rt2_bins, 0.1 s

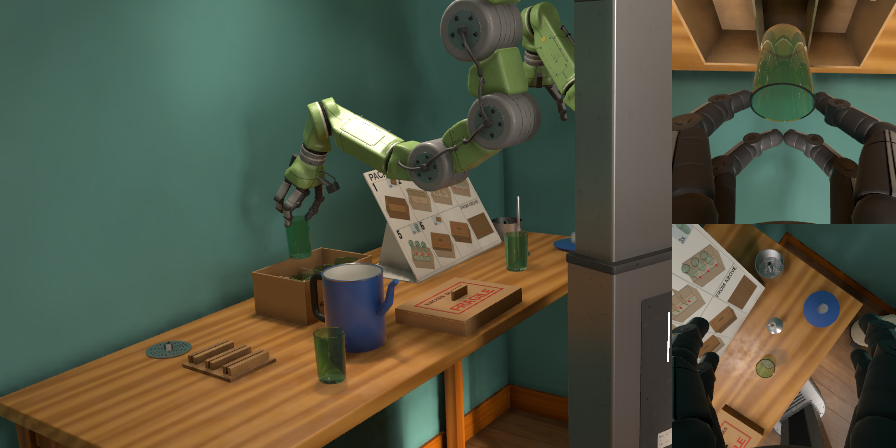R 491 -292 375, 35 -23 -91, -55 -84 -1, 126, tips 18 -74 147, 18 74 147, -18 74 147, -18 -74 147. L 574 362 212, 44 16 -88, -34 94 0, 50, tips 19 32 147, 18 -34 147, -18 -8 141, -18 8 141. Base. Camera -1169 1215 640, 85 -47 -23, -50 -87 -7

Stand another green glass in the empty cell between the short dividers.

0 128 128 128 128 128 128 0 128 128 128 128 128 128 128 128 128 128 128 128 128 128 119 129 127 128 184 128 128 128 128 128 128 128 128 128 128 128 128 128 128 128
